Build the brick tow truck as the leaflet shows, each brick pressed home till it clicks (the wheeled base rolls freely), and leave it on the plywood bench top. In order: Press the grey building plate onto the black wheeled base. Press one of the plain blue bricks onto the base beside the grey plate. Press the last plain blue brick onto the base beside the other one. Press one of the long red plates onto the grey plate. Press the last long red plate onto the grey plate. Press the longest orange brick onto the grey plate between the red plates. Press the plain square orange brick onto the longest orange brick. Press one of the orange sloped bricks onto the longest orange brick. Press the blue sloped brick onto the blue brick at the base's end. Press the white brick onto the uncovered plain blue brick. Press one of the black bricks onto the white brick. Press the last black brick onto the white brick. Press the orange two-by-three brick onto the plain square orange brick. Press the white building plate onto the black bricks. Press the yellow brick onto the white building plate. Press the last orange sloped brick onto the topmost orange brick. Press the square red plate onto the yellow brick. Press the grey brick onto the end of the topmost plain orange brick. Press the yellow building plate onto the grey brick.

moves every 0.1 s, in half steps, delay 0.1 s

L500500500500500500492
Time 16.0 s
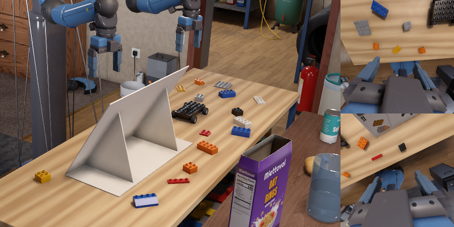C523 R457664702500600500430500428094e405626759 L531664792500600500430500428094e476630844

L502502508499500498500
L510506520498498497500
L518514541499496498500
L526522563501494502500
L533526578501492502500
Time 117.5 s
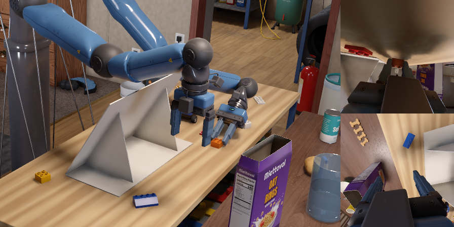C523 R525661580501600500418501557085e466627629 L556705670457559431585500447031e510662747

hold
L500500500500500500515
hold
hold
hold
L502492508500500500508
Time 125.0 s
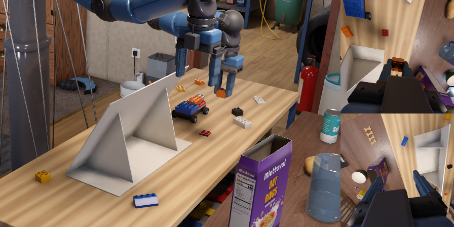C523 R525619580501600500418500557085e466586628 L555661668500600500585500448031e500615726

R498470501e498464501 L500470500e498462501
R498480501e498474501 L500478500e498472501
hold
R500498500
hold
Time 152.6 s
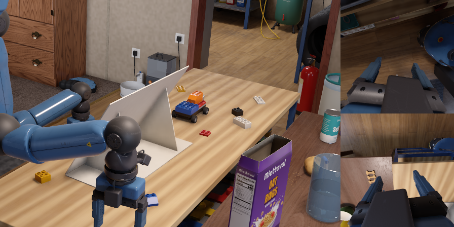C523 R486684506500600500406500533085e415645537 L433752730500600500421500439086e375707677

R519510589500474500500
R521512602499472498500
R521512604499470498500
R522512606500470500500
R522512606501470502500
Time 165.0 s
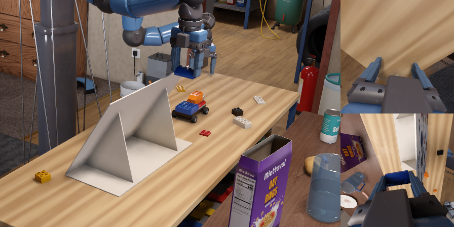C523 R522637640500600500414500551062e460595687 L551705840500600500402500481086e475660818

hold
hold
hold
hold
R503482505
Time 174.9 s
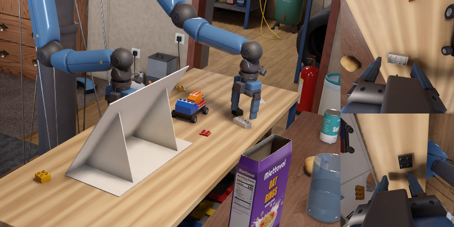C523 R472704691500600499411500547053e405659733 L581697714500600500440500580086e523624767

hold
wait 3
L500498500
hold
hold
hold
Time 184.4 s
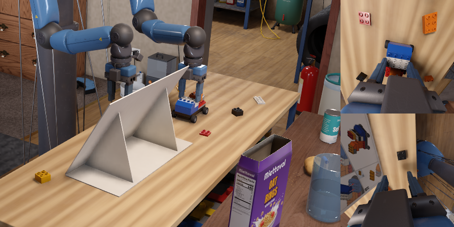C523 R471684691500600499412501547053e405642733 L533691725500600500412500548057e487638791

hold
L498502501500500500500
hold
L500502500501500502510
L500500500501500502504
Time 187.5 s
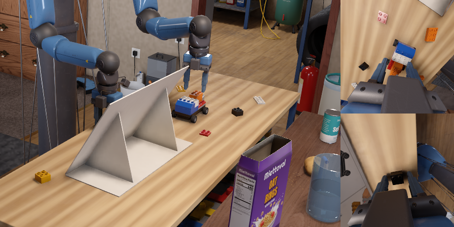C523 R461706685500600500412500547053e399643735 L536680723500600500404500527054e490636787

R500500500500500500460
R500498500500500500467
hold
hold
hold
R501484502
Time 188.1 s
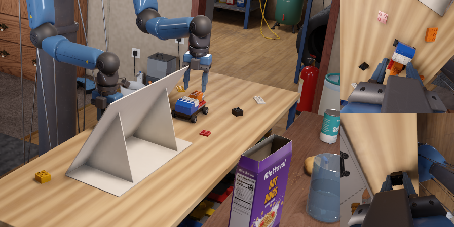C523 R461707685500600500412500547030e399643735 L536680723500600500404500527054e490636787

R507468503
R524450509500506500500
R545440517500512500500
R566442528500518500500
R581452533500522500500
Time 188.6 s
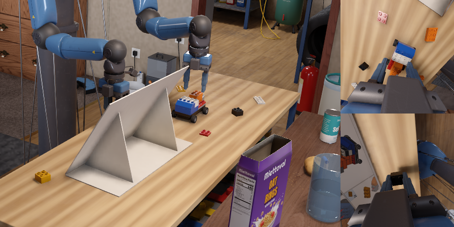C523 R468695687500600500415500553030e402643734 L536680723500600500404500527054e490636787

R586456535502524499500
R583458534502522499500
R571464529500520500500
R557470524500516500500
R538478517502510499500
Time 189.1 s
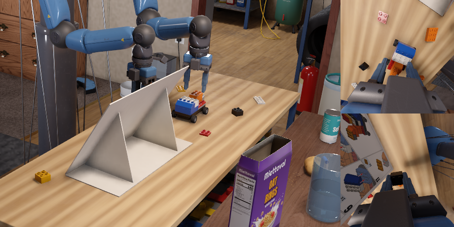C523 R490684696500600500428500569030e417639729 L536680723500600500404500527054e490636787

R524486509502506499500
R510494505500504500500
hold
hold
hold
B502500504
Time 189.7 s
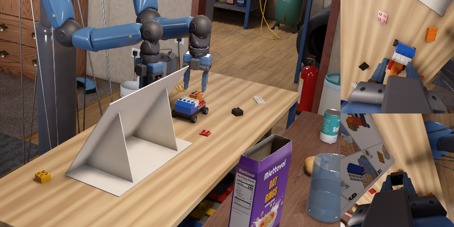C523 R494682698500600500431500572030e422638729 L536680723500600500404500527054e490636787

B506503517
R502500499 B511506535
B516510550
B520512559
B522513562
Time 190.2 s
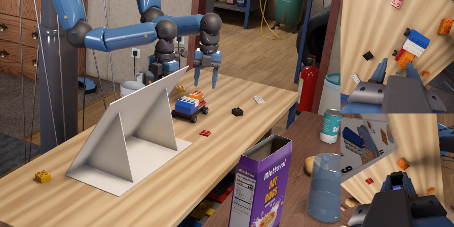C523 R510681706500600500423500564030e433638728 L549680735500600500401500516054e495636792

B520512559
B516510550
B511507537
B506503520
hold
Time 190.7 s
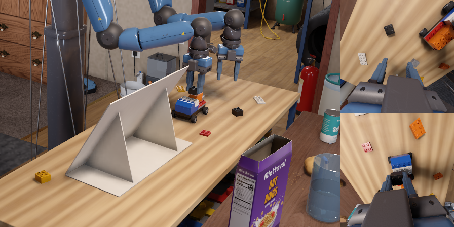C523 R537682723499600500412499548030e457638730 L569681759500600500400500497054e505636806

hold
hold
hold
hold
hold
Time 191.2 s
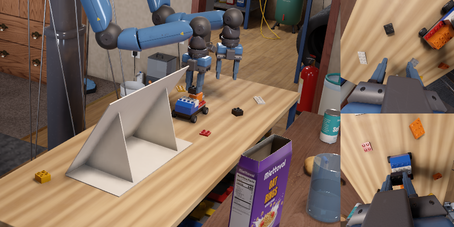C523 R535682723500600500412500548030e458638730 L568680759500600500400500497054e505636806

hold
hold
hold
R497510499
R497518499
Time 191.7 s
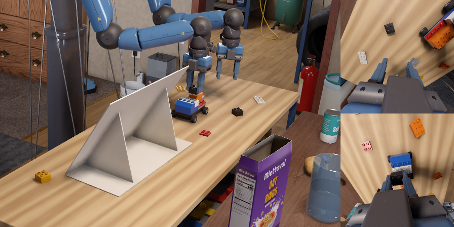C523 R536682723500600500412500548030e458638730 L568680759500600500400500497054e505636806

R500518500
R500514500
hold
hold
hold
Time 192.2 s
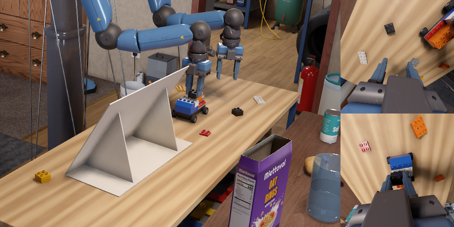C523 R536686723500600500412500548030e457638730 L568680759500600500400500497054e505636806

R500500500
hold
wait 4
R501498502
hold
hold
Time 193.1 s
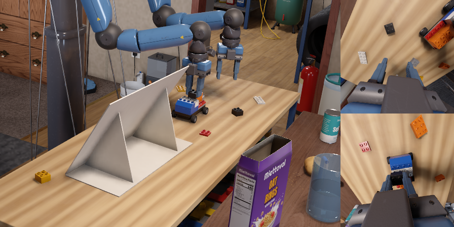C523 R536685723500600500412500548030e457638730 L568680759500600500400500497054e505636806

hold
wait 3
R498508501
R498516501
R498514501
R497508499
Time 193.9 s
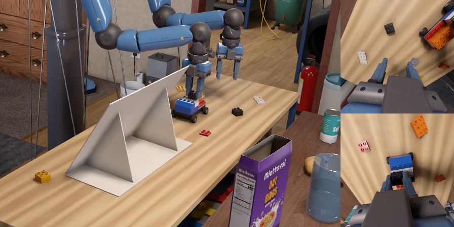C523 R536687723500600500412500548030e457638730 L568680759500600500400500497054e505636806

R499504498
R502504499
R500508500
R497514499
R496520500501500502500
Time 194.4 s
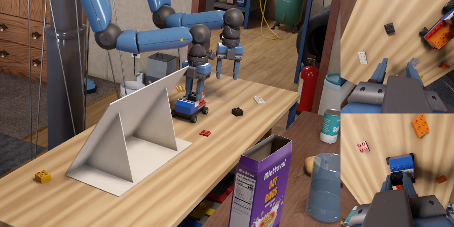C523 R536688723500600500412500548030e457638730 L568680759500600500400500497054e505636806

R496522500
R496520500
hold
R497512499
R497506499
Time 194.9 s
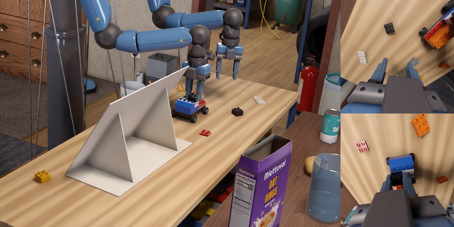C523 R536689723500600500412500548030e457638730 L568680759500600500400500497054e505636806

R497504499
hold
R498504501500500500500
hold
hold
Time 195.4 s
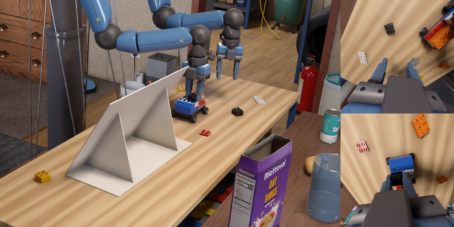C523 R536689723500600500412500548030e456638730 L568680759500600500400500497054e505637806

hold
R497502499501500502510
R497500499500500500507
R498498501500500500500
hold
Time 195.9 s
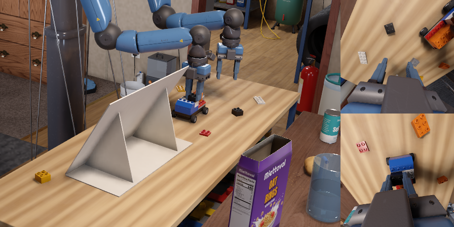C523 R536689723500600500412500548030e456638730 L568680759500600500400500497054e505636806

R500498500
R500496500500500500516 L500500500
R500484500 L505506490500494500500
R497470499 L513512478500484500500
R481456495500498500500 L523522461500472500500
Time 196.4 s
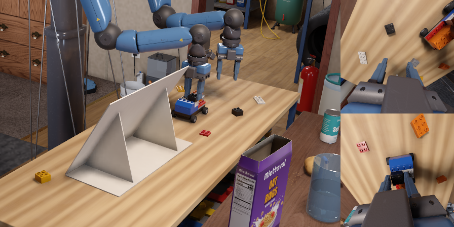C523 R535688723500600500412500548043e456638730 L569681758500600500400500495054e506636806

R459454490500494500500 L532530444500462500500
R434482484500492500500 L536534436500456500500
R413518480501490502500 L536536436500454500500
R405534478501488502500 L527538449499464498500
R406536479500488500500 L519538465499478498500
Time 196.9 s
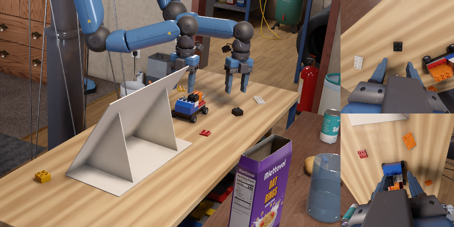C523 R522682720500600500410500543053e445642730 L577690744499600500408499461054e516628795

R406536479498490501500 L510532485499488498500
R404536481498488501500 L502520496
R407534481500488500500 L500510500
R413536483500490500500
R432542485500492500500 L500500500
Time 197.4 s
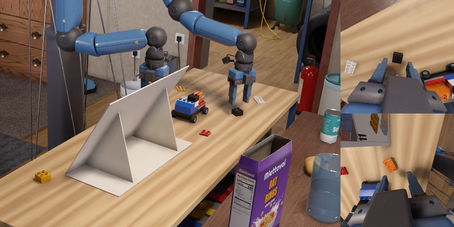C523 R496692714500600500405500532053e420644735 L580697739500600500413500451054e520623790

R456548489498494501500
R478540495
R492528498
R498514501
hold
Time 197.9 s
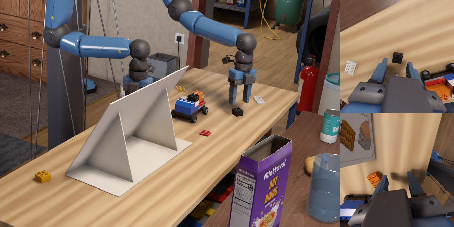C523 R485702712500600500404500528053e410643739 L580697739500600500413500451054e520623791

hold
hold
L500520500
L500540500
R502500499 L500542500500498500500
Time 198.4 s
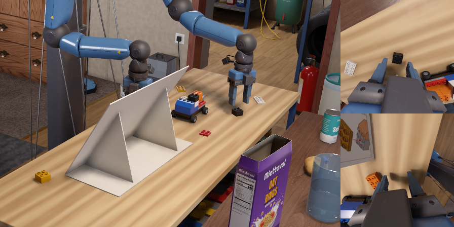C523 R485703712500600500404500528053e410643739 L580699739500600500413500451054e520623790

L499534498500498500460
L499522498500500500460
L500510500500500500460
hold
hold
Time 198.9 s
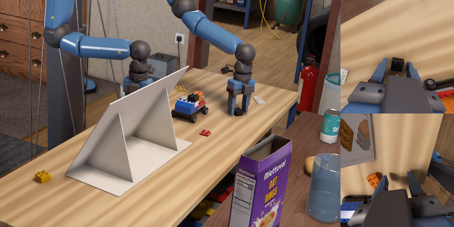C523 R485703712500600500404500528053e410643739 L580707739500600500413500450054e523620788

L498498501500500500460
L500500500500500500469
L500500500
hold
hold
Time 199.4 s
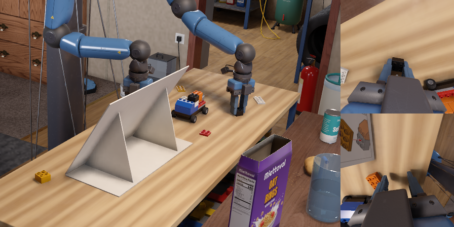C523 R485703712500600500404500528053e410643739 L580707739500600500413500450031e523620788

L497484499
L493466500
L473450493500492500500
L448440487500484500500
L425442484500478500500
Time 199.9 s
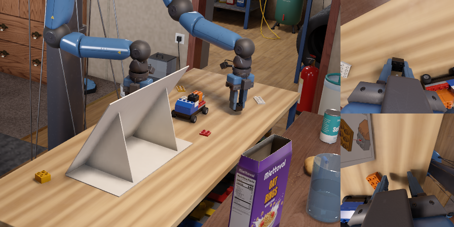C523 R485703712500600500404500528053e410643739 L577700738500600500415500448031e519624790

L411450481501474502500
L407456477501472502500
L407458477500470500500
L408460478500470500500
L410460479501472502500
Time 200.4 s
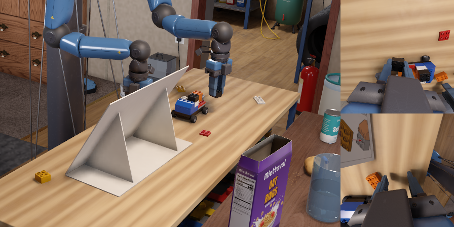C523 R485703712500600500404500528053e410643739 L554686733501600500429501429031e503633795

L419462481501476502500
L427468483501478502500
L437480484499480503500
L448494487498484501500
L467514492500490500500
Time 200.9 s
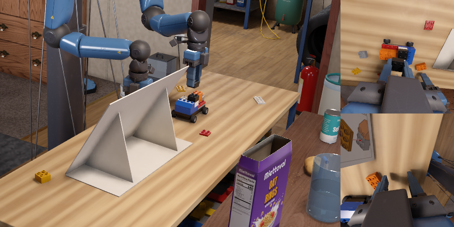C523 R485703712500600500404500528053e410643739 L533677728500600500447500415031e495636796

L484526496500494500500
L495524499
L500516500
L500508500
hold
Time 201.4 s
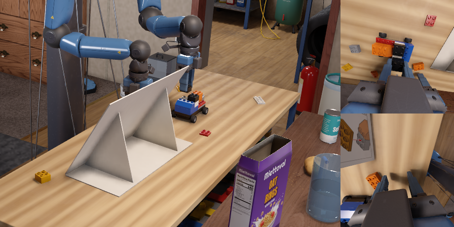C523 R485703712500600500404500528053e410643739 L529682727500600500452500412031e492637797

hold
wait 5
L499500503
L499504503
L499512503
L501520502
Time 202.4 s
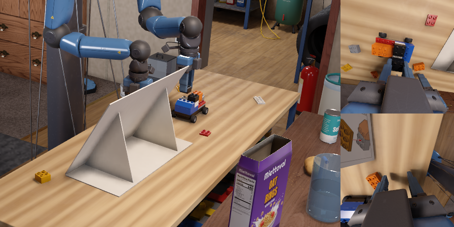C523 R485703712500600500404500528053e410643739 L528683727500600500452500412031e492637797

L502522499
L502518499
L502512499
L500510500
L500510500
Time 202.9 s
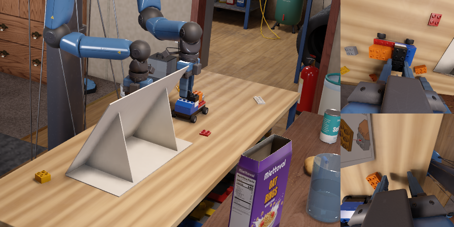C523 R485703712500600500404500528053e410643739 L529688727500600500452500412031e492637798

L499514503501500502500
L499520503
L499524503
L499522505
L499520505
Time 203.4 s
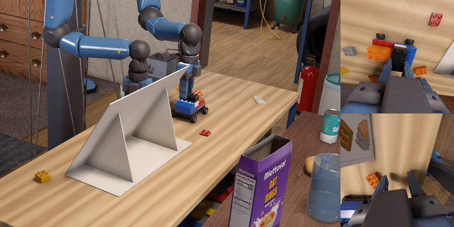C523 R485703712500600500404500528053e410642739 L529689727500600500452500412031e492637798

L499514503
L499506503
L499504503
hold
hold
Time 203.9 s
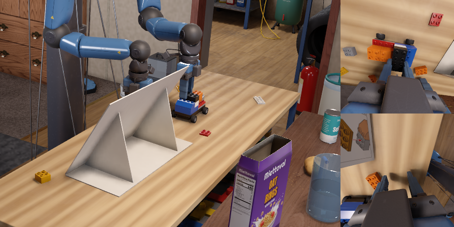C523 R485703712500600500404500528053e410643739 L529689727500600500452500412031e492638798

L500502500500502500510
L500498500500502500507
hold
hold
hold
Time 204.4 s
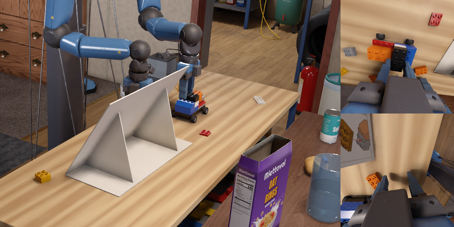C523 R485703712500600500404500528053e410643739 L529689727500600500451500413041e492637798

R500498500 L498496501
R512492497500496500500 L498482501
R528482492500490500500 L502466503500498500500
R548470487500482500500 L521450511500494500500
R564462482500478500500 L540448525500490500540
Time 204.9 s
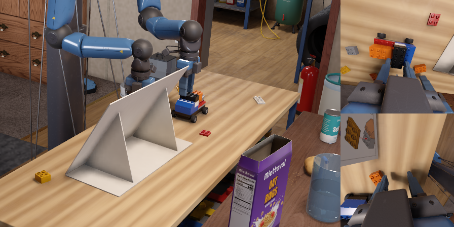C523 R488701711500600500403500525053e413643737 L529685727500600500452500412038e492637798

R566468481500478500500 L564472541500484500540
R555484486500480500500 L583500553502480499540
R531502493 L589512559503480501540
R511514498500496500500 L589512559500480500540
R500512500 L588512557499478498500
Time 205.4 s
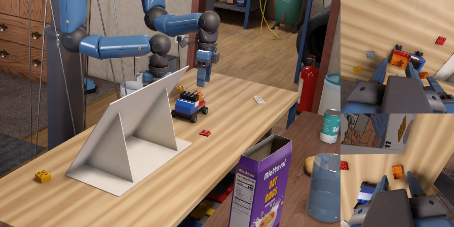C523 R502695707500600500400500508053e427644733 L547680739500600500465500406060e498637800

L588512557499478498500
L588514557502478499500
L589514559502478499500
L589514559500478500500
L588514557500480500500
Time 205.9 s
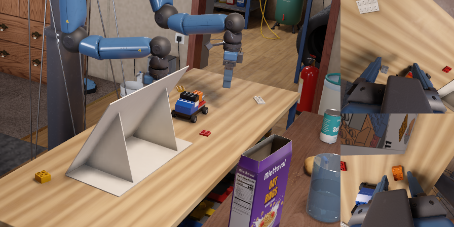C523 R502697707500600500400500507053e427644733 L571683755500600500486500401086e509634803

R500500500 L588512557501480497500
L588512557501478497500
L588512557500478500500
L584514554500480500500
L565528542501484497500
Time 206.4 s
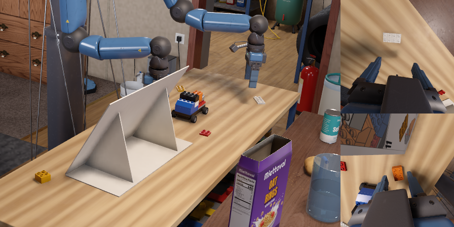C523 R503697707500600500400500507053e427644733 L596687771499600500506500400086e524627805

L545542529501488497500
L523540514
L507528503
L497514499
L497502499500500500500
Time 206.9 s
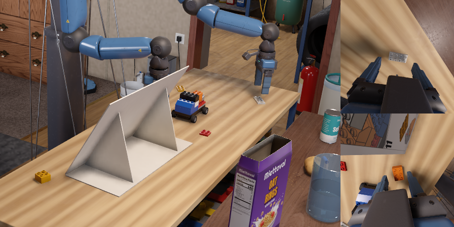C523 R503697707500600500400500507053e427644733 L607697778500600500515500401086e534620806

hold
hold
R499520498
R496540498
R496544498
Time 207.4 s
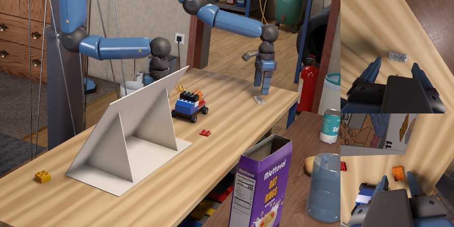C523 R503699707500600500400500507053e427644733 L607697778500600500515500401086e534620806

R498534497500500500460
R499520498500500500460
R500508500500500500460
hold
R500500500500500500460
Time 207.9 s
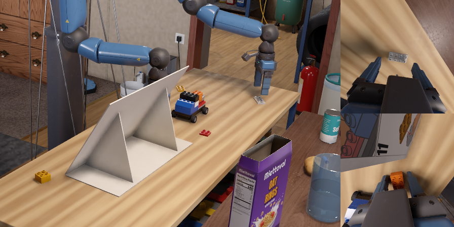C523 R502707706500600500400500507047e427644733 L607697778500600500515500401086e534620806

R500500500500502500467
hold
hold
hold
R498482501
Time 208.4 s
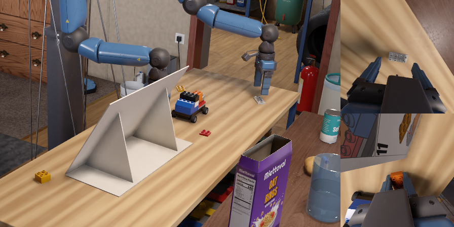C523 R502707706500600500400500508031e427644733 L607697778500600500515500401086e534620806

R501462502
R507434508500502500500
R515412514500504500500
R533408527500510500500
R548418541501516502500
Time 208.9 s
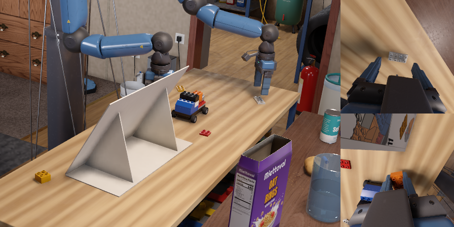C523 R505691709500600499401500510031e428644732 L607697778500600500515500401086e534620806

R563436555501520502500
R573456563502522499500
R578472568502524499500
R578482568502526499500
R573486563500524500500
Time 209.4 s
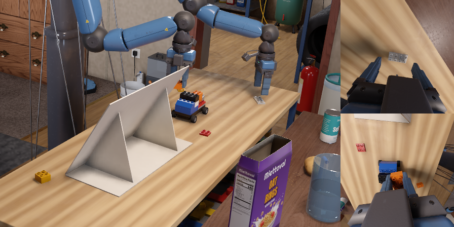C523 R523677725500600500405500531031e445642731 L607697778500600500515500401086e534620806

R566490559500522500500
R556498550502518499500
R544508539502514499500
R528520523501510497500
R513530511
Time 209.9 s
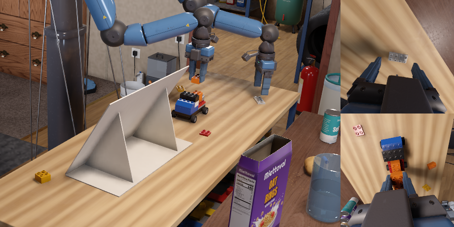C523 R539677738499600500412499547031e461636735 L607697778500600500515500401086e534620806

R504528502500502500500
R500516500
R500506500
hold
R498500501
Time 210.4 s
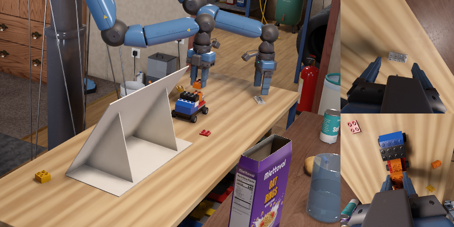C523 R540682739500600500413500548031e462636735 L607697778500600500515500401086e534620806

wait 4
R500500500
hold
hold
R497508499 L499520498
R497516499500498500500 L497540495
R497516499 L497542495
